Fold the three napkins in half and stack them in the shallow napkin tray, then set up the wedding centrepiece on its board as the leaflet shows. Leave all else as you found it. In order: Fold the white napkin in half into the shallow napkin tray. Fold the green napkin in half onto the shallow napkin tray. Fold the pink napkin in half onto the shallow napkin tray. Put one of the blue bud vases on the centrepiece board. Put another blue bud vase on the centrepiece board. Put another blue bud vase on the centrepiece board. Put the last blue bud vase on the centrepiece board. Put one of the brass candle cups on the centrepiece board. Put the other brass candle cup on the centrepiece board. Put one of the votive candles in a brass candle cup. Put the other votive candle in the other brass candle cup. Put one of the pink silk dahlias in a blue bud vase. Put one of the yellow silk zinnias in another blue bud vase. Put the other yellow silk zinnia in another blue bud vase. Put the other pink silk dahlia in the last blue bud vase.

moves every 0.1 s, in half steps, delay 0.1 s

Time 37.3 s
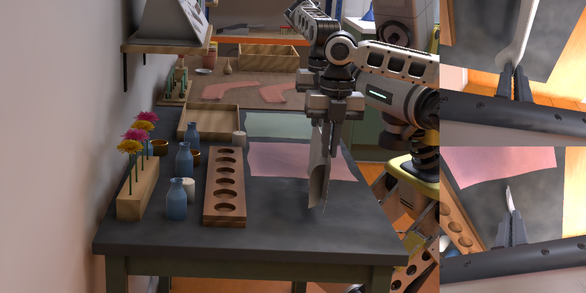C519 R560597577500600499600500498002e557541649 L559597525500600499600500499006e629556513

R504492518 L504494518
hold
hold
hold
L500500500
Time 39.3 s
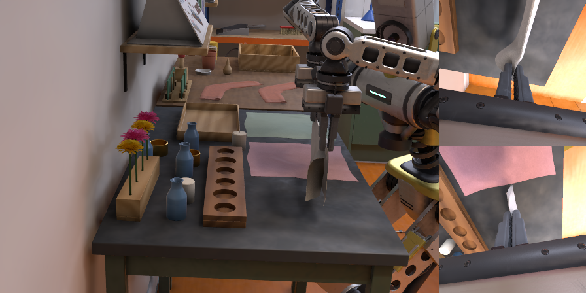C519 R560595582500600499600500496002e556539654 L557596530500600499600500496006e627555513

R498500503 B500500445
L497500500 B500500435
B500500430
L499500502 B500500428
R502500501 B500500430
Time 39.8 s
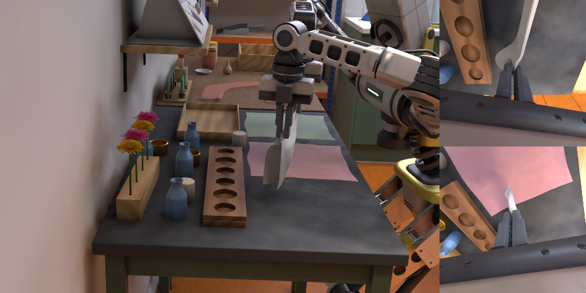C519 R549595601500600499596500474002e562539670 L535596550500600500596500473006e601555518

B500500435
B500500443
B500500454
B500500468
R500500497 L501500498 B500500484
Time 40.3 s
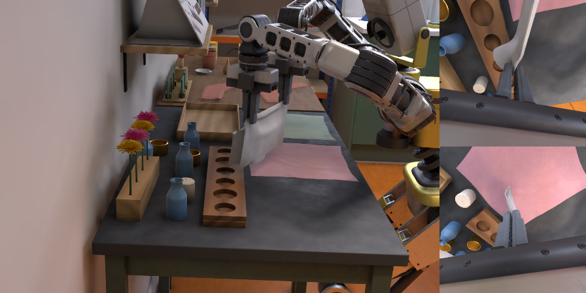C519 R544595620500600499589500454002e572539686 L519596573500600500588500453006e576555528

L501500496
hold
hold
hold
R500500500
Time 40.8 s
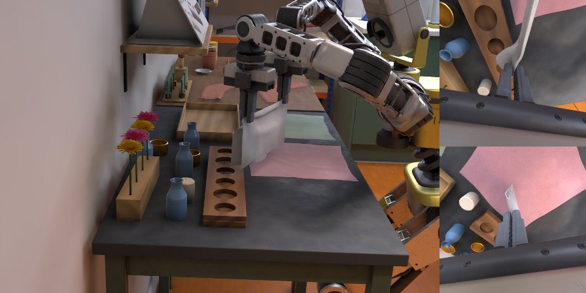C519 R544595621500600499588500452002e573539687 L518596575499600500588500452006e573555530

hold
hold
hold
hold
hold
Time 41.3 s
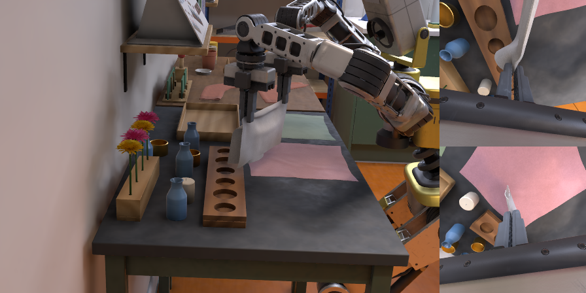C519 R544595621500600499588500452002e573539687 L518596575499600500588500452006e573555530

hold
hold
hold
hold
hold
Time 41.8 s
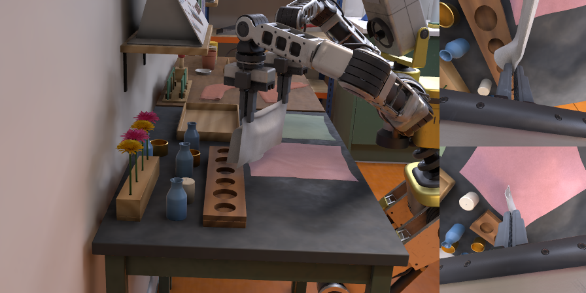C519 R544595621500600499588500452002e573539687 L518596575499600500588500452006e573555530

hold
hold
hold
hold
hold
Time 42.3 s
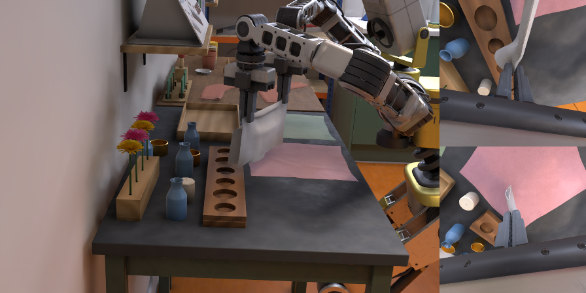C519 R544595621500600499588500452002e573539687 L518596575499600500588500452006e573555530

hold
hold
hold
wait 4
R501500506 L502500504
R501500511500498500500 L505500509500498500500
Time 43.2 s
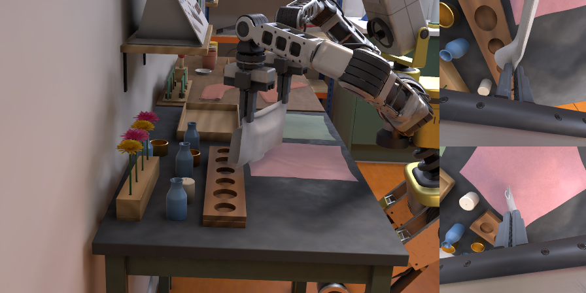C519 R544596621500600499588500452002e573539687 L518596575499600500588500452006e573555530

R501500521500496503500 L508498519500496503500
R504500531500494503500 L510498526500496503500
R504498541502494504500 L514498534500494503500
R503498548502494504500 L516498541502492504500
R505498555502492504500 L519498548502492504500
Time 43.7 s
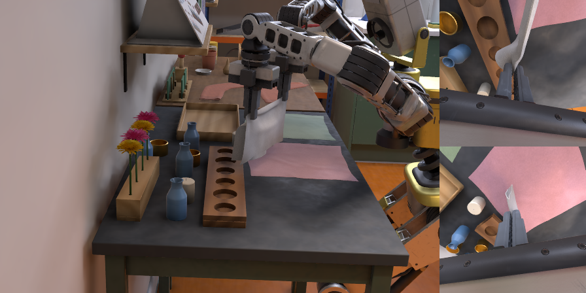C519 R545595629497600500590503456002e574538694 L521595581497600500590502456006e573554531

R506498561502490504500 L522498553502490504500
R507498566502488504500 L523498558503490505500e497478520
R507498569503488505500 L524498560503488505500
R505498572503488505500e528498562 L528498562503488505500
R505500572503488505500 L528498565502488507500
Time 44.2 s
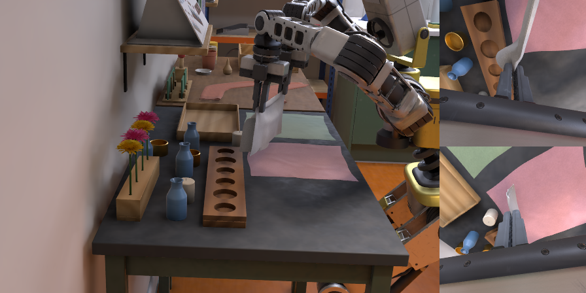C519 R546595646492600501594507466002e578537710 L527595597492600501593508465006e571549536

R506498573503488505500 L528498565502488507500
R505498575502488507500 L527498567502488507500
R505498572502488507500 L526498564503486505500
R504498569503488505500 L526498561503486505500e496470540
R504498564503488505500 L526500558502488507500e500470543
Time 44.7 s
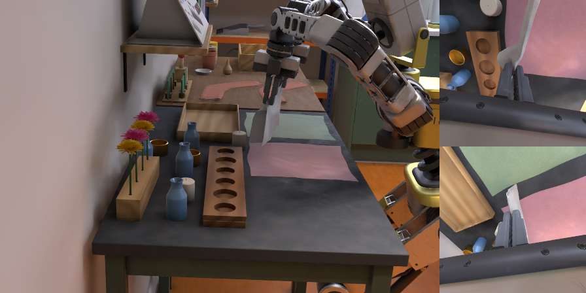C519 R547595665486599501596514477002e586540728 L534594614486599502596514477006e569543545

R500500561502488507500 L524502557502490507500e500474543
R500500561504490508500 L518500558504492508500
R500500561504492511500 L514498557503492510500
R499500563503494512500e545522550 L510498561500492513500
R497500569502494514500e547528550 L507498566502494514500
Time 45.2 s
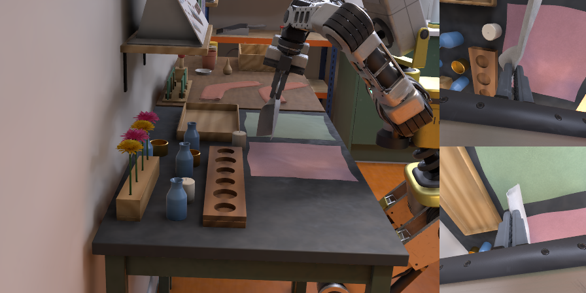C519 R547595682478598502597522487002e595546742 L539594630478598502596522486006e568536557

R492500572502494514500e546536549 L504500569502494514500
R487502571502494514500e544540544 L500500571502494514500
R483500570502494514500 L497500569502494514500
R480500568502492514500 L492500565503494515500
R476500563502492514500 L489500560503492515500
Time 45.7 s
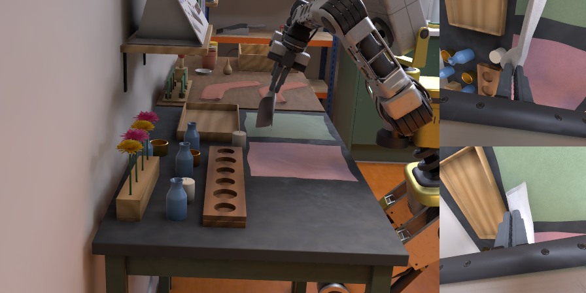C519 R544594701465594501593535492002e607555755 L540594648465594501593535492006e569531575

R472500555503494515500 L488500554502492514500
R469498547503494515500 L484500543500494516500
R466498537503492515500 L479502534502494517500
R463500524502494517500 L473502525502494517500
R460500515501496518500 L469500517502496520500e516494525
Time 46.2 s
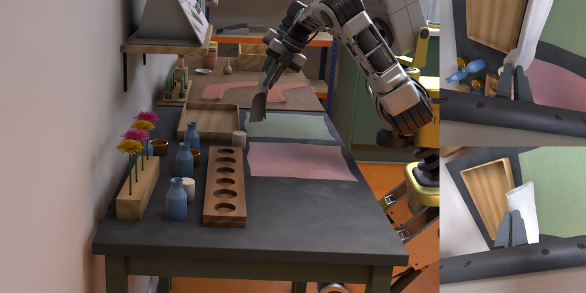C519 R536594714452588500588548500002e613564760 L535594661452588500588548499006e571530590

R455500513500498523500 L460500512501498521500
R450500512500500526500 L451500510500500523500
R445502512500500526500e499506502 L443502511500500526500
R440502514502500524500e496500499 L440504512500500526500
R440502514500500523500 L439502513500500523500
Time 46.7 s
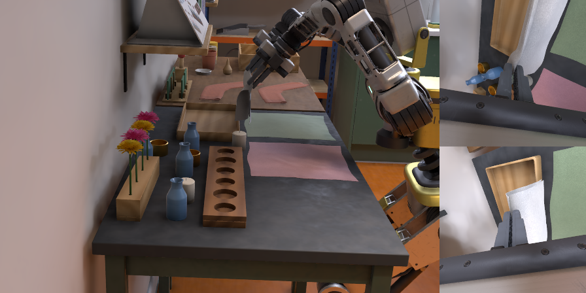C519 R523595717435576499576565501002e614568761 L522595664435576500576565500006e573529597

R439504513500500520500 L439504513501500518500
R440504512500500516500 L442504513500500516500
R443504511501500511500 L444504510501500511500
R440506509501500508500 L441508507501500508500e470530509
R437508506499500507500 L435510505499500507500e464536504
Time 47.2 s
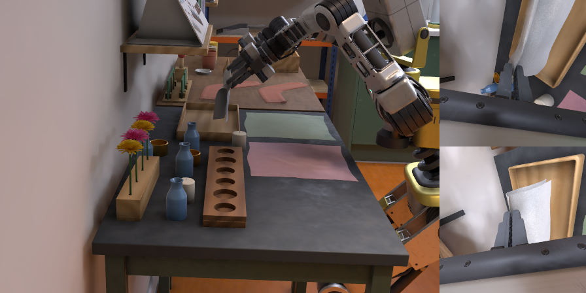C519 R507596720425566499566575501002e609568760 L506596667424566500566576501006e570534603

R435512502499500507500 L433512501499500507500e462538503
R436514501 L434512499e460542499
R437514499501502506500 L436514498501500506500e464542500
R440514499 L438514498
R448512498499500504500 L448512498499502504500e476534502
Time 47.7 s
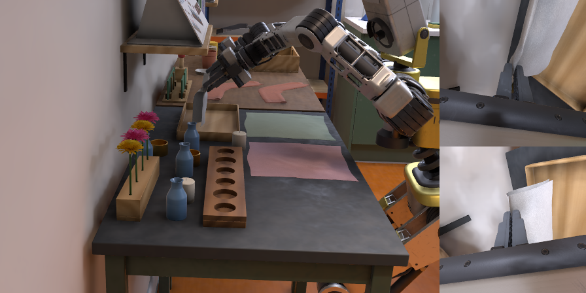C519 R489599720422562499562578501002e597567755 L489599667421562499562579501006e560544604

R456510498 L457510500e474536497
R468508498500500503500 L468508498500500503500
R480504497 L480506497
R490502500 L491502498
R497500500
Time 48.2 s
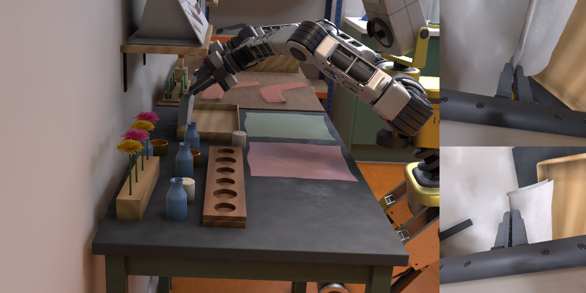C519 R480602720421561499561579501002e589567751 L480602667420560500560580500006e555552604

hold
hold
hold
hold
hold
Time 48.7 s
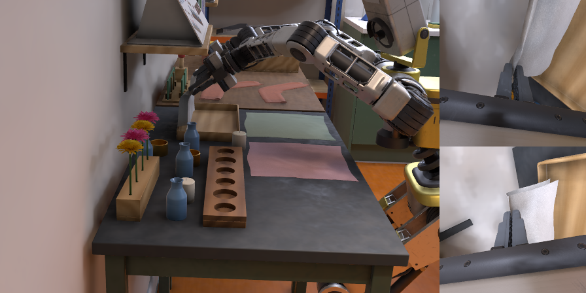C519 R480602720420561499561580501002e589567751 L480602667420560500560580500006e555552604

hold
hold
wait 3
R503504500 L503504500
R507508501 L507508501501500498500
R510512500500500497500 L510512500501500496500
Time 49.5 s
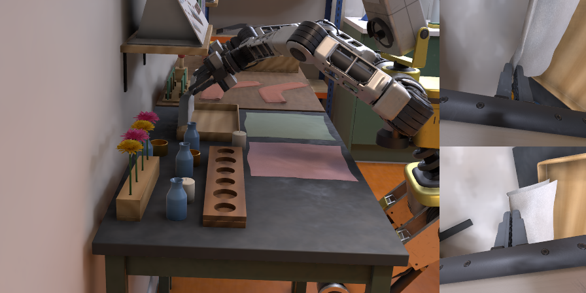C519 R480602720420561499561580501002e589567751 L480602667420560500560580500006e555552604

R513514500501500496500 L513514500
R516516500501500496500 L517518498499500494500
R517518501501500496500 L518518499
R517518501501500493500 L518518499499498494500
R520518500501500493500 L518518499499500494500
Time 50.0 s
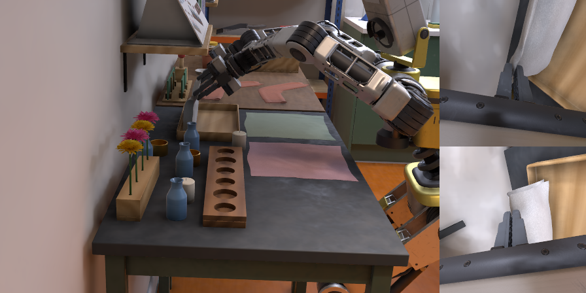C519 R484606719422563499563578501002e591568752 L484606667422563500563578500006e555552603

R521518499499500494500 L521518499501500493500
R523520500499500494500 L523518500501500493500
R523522500501500493500 L523520500501500493500
R523520500500500490500 L523522500499500492500
R523520500500500490500e508496503 L523522500499500492500
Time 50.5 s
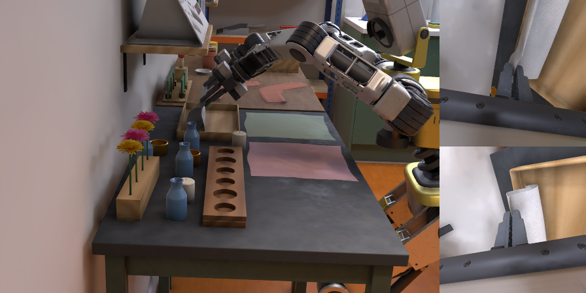C519 R490611720426568499568574501002e593569754 L489611667426567500567574501006e554552602

R523522500499500492500e508496503 L523522500500500490500
R523522500500500490500 L524522498500500490500
R526522500500500490500 L524524498499500489500
R526522500499500489500 L526524500500500487500
R524524501500500487500 L526522500500500487500
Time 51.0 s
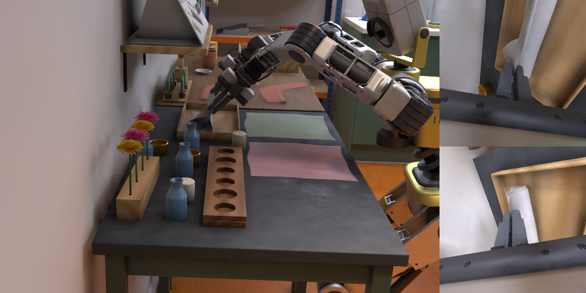C519 R496617719433574499574567501002e595569755 L495617667432574500574568500006e554553602

R523524500501500488500 L521520499500500490500
R521522499500500490500 L521522499500500490500
R520522500499500489500 L520522500500500490500
R520522500500500490500 L520522500499500489500
R520524500500500490500 L521524499499500489500
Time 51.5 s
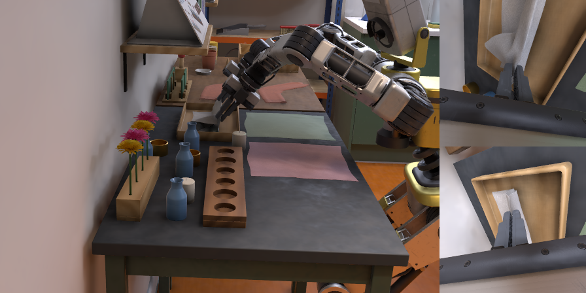C519 R502623719441581499580559501002e597570756 L502623667440580500580560500006e552554601

R520524500500500490500 L518522499500500490500
R517520501500500490500 L517520498500500490500
R516518500500500490500 L516520500499500492500
R511514499 L513516500499500494500
R507510501501500496500 L507510501501500496500
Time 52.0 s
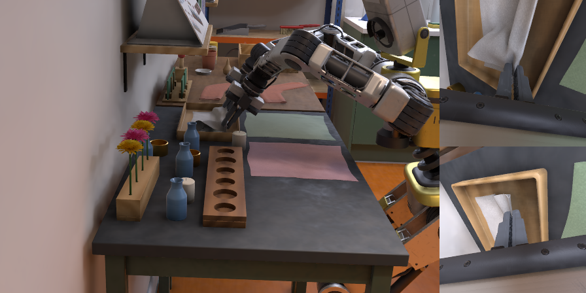C519 R507628719448586499586552501002e597571757 L507629667448585500585552500006e551557601

hold
hold
L503500500
hold
L500500500
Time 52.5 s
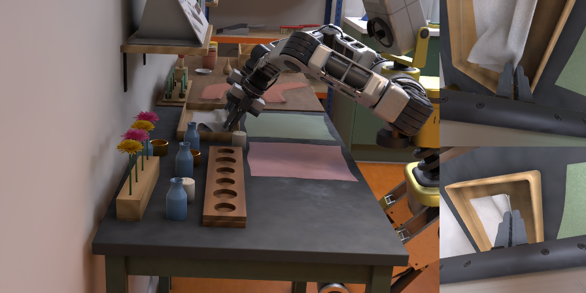C519 R508630719450587499587550502002e597571757 L508630667450586500586550500006e551557601

hold
hold
R497500500498502499518 L496500499498500499514
R494500498 L493498499
hold
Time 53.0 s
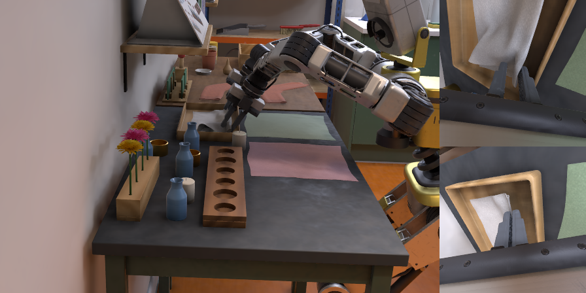C519 R507630720450587499587550500016e596571756 L507630667450587500587550500020e551558601

L498498499
hold
R500500500
hold
hold
hold
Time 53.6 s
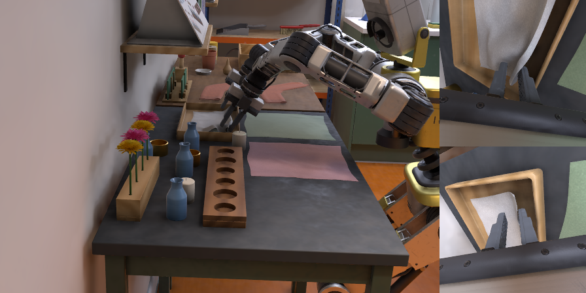C519 R507630719450587499587550501020e596571756 L507629666450587500587550500020e551558601

hold
R503494500 L503494500
R506486499 L506488499
R510476500 L510478500
R514472501 L514472501
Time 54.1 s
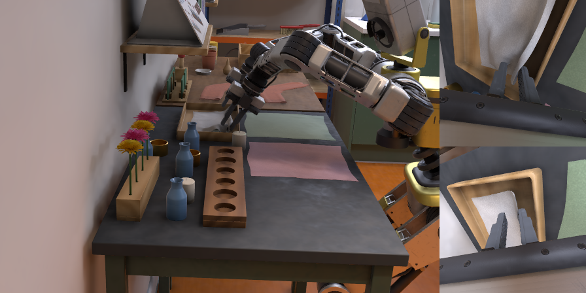C519 R508628719451587499587549500020e596571756 L507628666450587500587550500020e551557600

R517470501 L517470501
R522474502501500498505 L523474500500500500506
R534478501501500493500 L536478503501500493500
R552480505500500487505e525492507 L551480507500500484507
R567482509500502480500e531492509 L567482509500500477500
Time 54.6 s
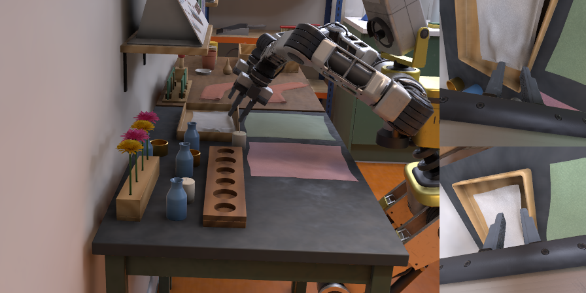C519 R515621720453588499588547501030e601570758 L515621667453588500588547500031e553552599

R577486512501502473505e529494508 L578486510501502473505
R580492512501502470500e527498508 L580492512499502472500
R578496510499502472505e527502508 L577498509498500473504
R574506509500502474500 L574508509500500474500
R574518509498500476504 L572518508500502477504e499506507
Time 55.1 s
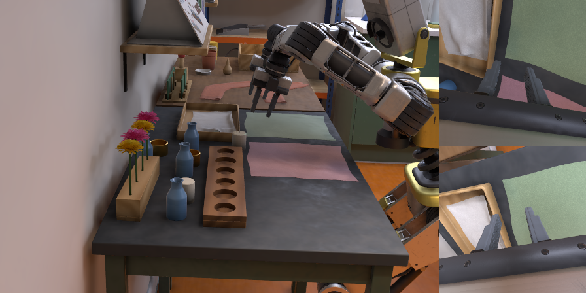C519 R535618723475597500597525499040e609569761 L535618670475597500597525500039e554551599

R574528509500500477500 L572528508500502477500e497508510
R574534509500502477504 L572532508499500479505
R568536507499502479500 L565534508499500479500
R559536506499502482504 L556534506499502482504
R543528503500500487500 L542528505500502487500
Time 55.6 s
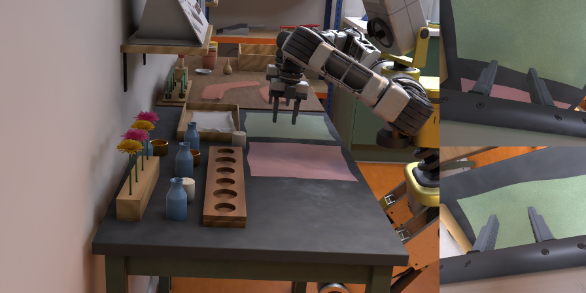C519 R554626725494600500600506498052e617575764 L553626672495600500600505498053e552555602

R529518502500500490500 L529518502501500493500
R514508501 L513508503501500496500
hold
R500500500
hold
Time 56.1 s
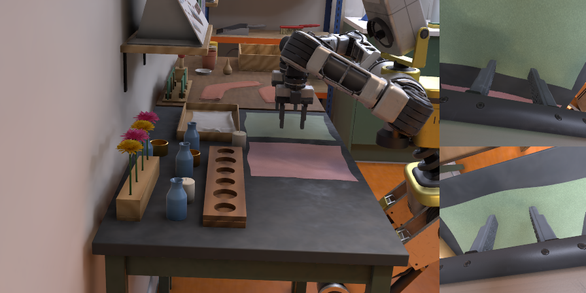C519 R560629725500600500600500498052e620577765 L558629673500600500600500498052e551557603

R500502500 L498502499
R500510500 L498510499
R497518500 L498520499
R497524500 L501526498
R497526500 L500526497
R500522500 L498520499
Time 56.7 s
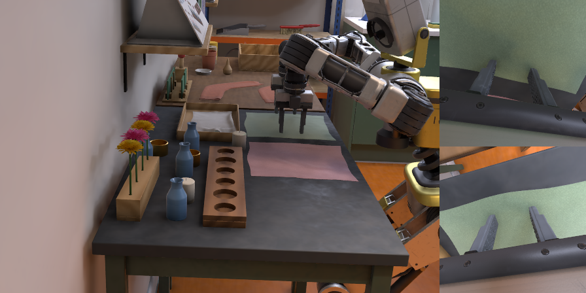C519 R559633725500600500600500498052e620578765 L558634672500600500600500498052e551559603

R500514500 L499514502
R500508500 L500508500
R500510500500500500500 L500510500
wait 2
R500510500500500500496 L500510500498500499496
hold
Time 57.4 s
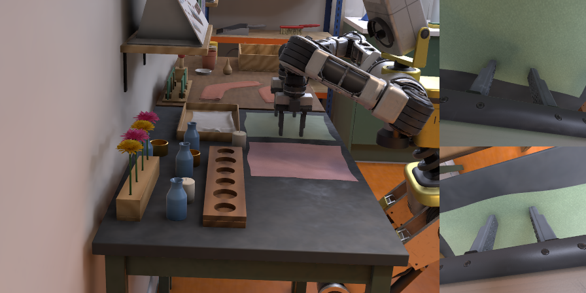C519 R559635726500600500600500498052e619579765 L558635672500600500600500498052e550560603

hold
L502510501500500500500
R500510500500500500495 L502510501500500500495
hold
R499510502499500502495 L497510500500500500495
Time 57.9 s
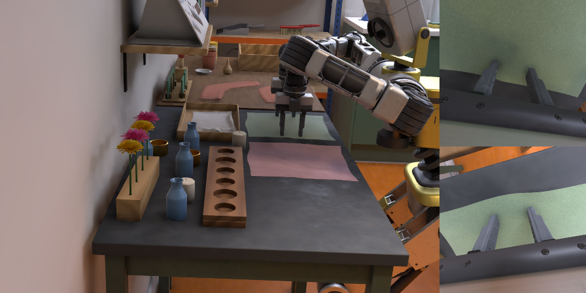C519 R559635725500600501600500498046e619579765 L558635672500600500600500498046e550560604

hold
R497510500500500500495 L497510500500500500495
hold
R497510500500500500495 L497510500500498500495
hold
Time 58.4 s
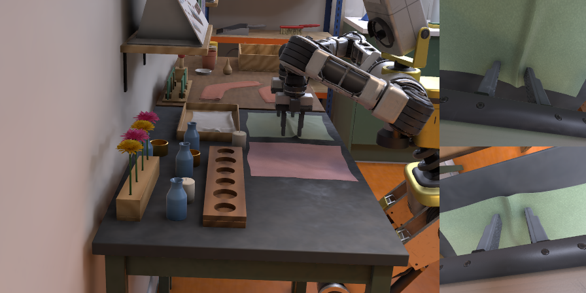C519 R559635725500600501600500498038e619579765 L558635672500600500600500498039e550560604

R499510502500500500495 L500510500500500500495
hold
R499510502500500500495 L498510499500500500495
hold
R499510502500502500495 L497510500500500500495
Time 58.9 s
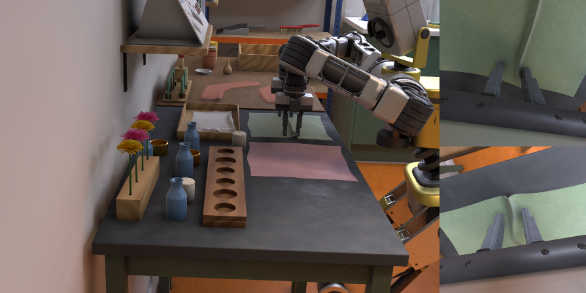C519 R559635725500600501600500498029e619579765 L558635672500600500600500498029e550560604

hold
R499510502500500500494 L498510499500500500495
hold
hold
hold
R499510502500500500496 L498510499498500499495
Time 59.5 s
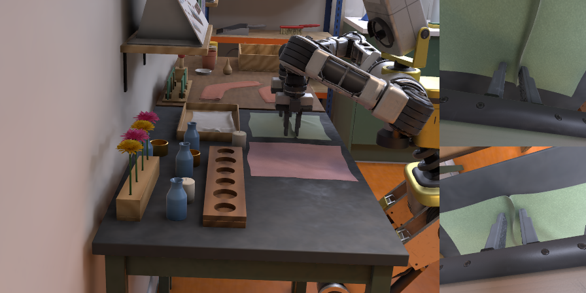C519 R559635725500600501600500498021e619579765 L558635672500600500600500498022e550560604

hold
R499510502500500500494 L498510499500500500495
hold
hold
hold
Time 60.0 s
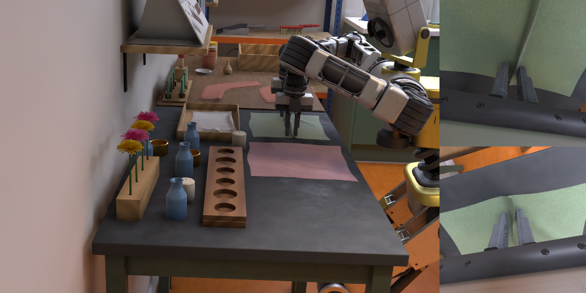C519 R559635725500600501600500498015e619579765 L558635672500600501600500499015e550560603

R499510502500500500494 L498510499498500499494
hold
hold
hold
L496510499499502502495
L496510499499502502495
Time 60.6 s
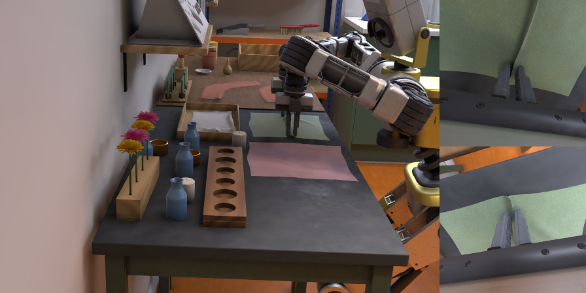C519 R559635725500600501600500498008e620579765 L559635672500600500600500499010e550560604

hold
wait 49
R499506502 L494508498
R499502502 L494502498
R497494500500500500495 L494494498
R497484500 L496486499
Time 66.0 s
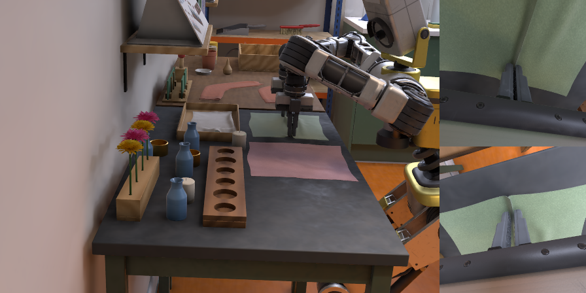C519 R559635725500600500600500498007e620579765 L558635672500600500600500498002e550560604

R500478500 L499478502
R500476500 L500476500
R500474500 L500474500
R500472500 L500472500
R500468500 L500468500
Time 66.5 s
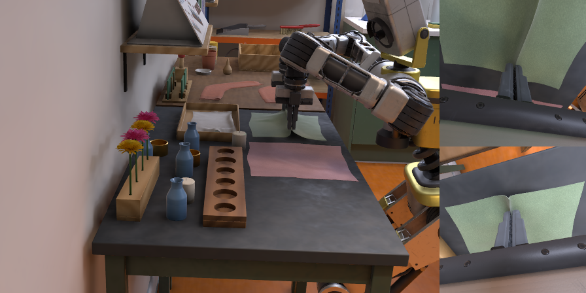C519 R559629725500600501600500498002e620578765 L558629672499600500600501498002e551558603

R500464500e500484497 L500464500
R500462500 L500460500
R500460500 L500460500
R500458500 L500458500
R500458500 L500458500
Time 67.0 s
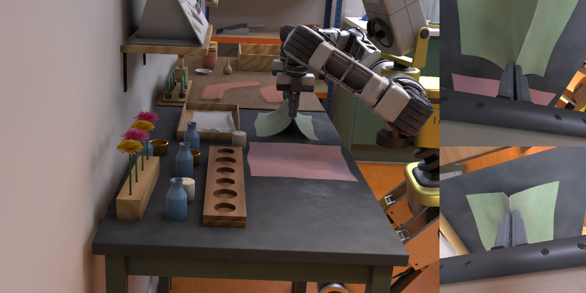C519 R559619725500600500600500498002e619574764 L558619672499600500600501498002e553554601

R500460500 L500458500
R500460500 L500460500
R500462500 L500462500
R500464500 L500466500
R497468500499500502500 L497468500
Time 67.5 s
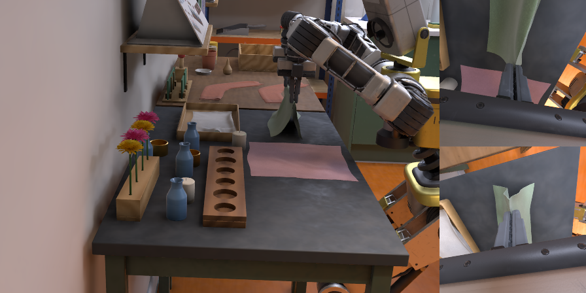C519 R559608725500600500600500498002e618571763 L558608672500600500600500498002e555550600

R493468499499500504500 L496468499500498503500
R488470496499500507500e499482494 L490470497499498507500
R482470494501500511500 L481470495500500513500e517476495
R475470493502500514500 L477470494500500516500
R471474495500500516500 L475474493500498516500
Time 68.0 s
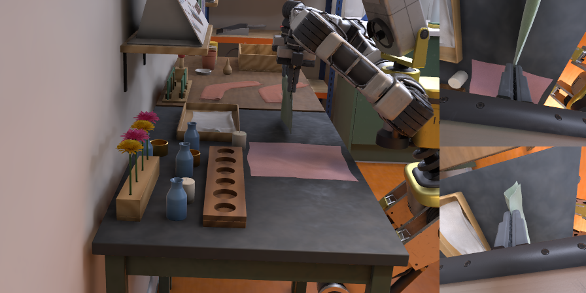C519 R556599725493600500600507499002e617567762 L555599672493600500600507498002e558546600

R469480494501498518500 L471480492499498517500
R469484494500498520500 L468484493501500518500
R468490493500500520500 L469490494501500518500
R467496494501500518500 L469496494501500518500
R465498496500500520500 L467498494500500520500
